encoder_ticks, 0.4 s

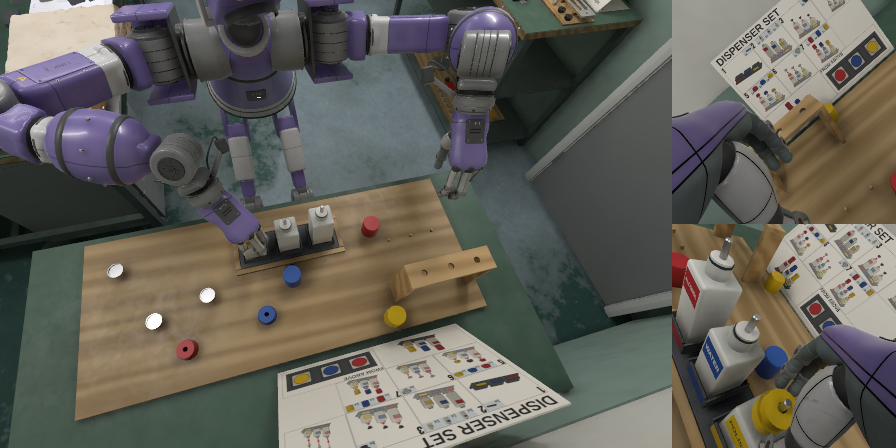R joints 146 51 -108 127 75 -54 49, 471 -82 116, -1 0 -100, 82 57 -1, 47, tips 15 15 125, 23 77 125, 6 78 126, -10 41 65. L joints 143 78 -82 112 90 -81 25, 488 322 240, 0 0 -100, -98 18 0, 50, tips 15 -14 124, 23 -80 126, 7 -80 125, -10 -40 66. Torso joints 346. Base. Camera 767 -14 766, -39 17 -90, 26 96 7
3705,2628,814,3495,2902,1430,2604,47,15,15,125,23,77,125,6,78,126,-10,41,65,3678,2934,1115,3320,3067,1123,2336,50,15,-14,124,23,-80,126,7,-80,125,-10,-40,66,346,0,0,2048

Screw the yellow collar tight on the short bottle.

3603,2636,905,3325,3315,1452,1817,46,15,16,125,23,76,125,6,78,126,-10,41,66,3678,2933,1115,3320,3067,1123,2336,50,15,-14,124,24,-80,125,7,-80,125,-10,-40,65,346,0,0,2048
